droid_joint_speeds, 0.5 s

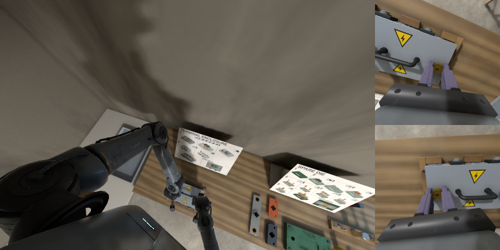R joints -19 15 -45 91 7 -67 16, 175 -81 50, 0 0 -100, -40 92 0, 23. L joints 51 6 -141 92 -35 -40 -162, 132 83 51, 0 0 -100, -40 92 0, 23. Torso joints 756. Base. Camera 210 35 1017, 35 24 -90, 57 -82 0

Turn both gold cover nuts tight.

[0.00, 0.00, 0.00, 0.00, 0.00, 0.00, 0.00, 0.59, 0.00, 0.00, 0.00, 0.00, 0.00, 0.00, 0.00, 0.59, 0.000, 0.000, 0.000, 0.000]
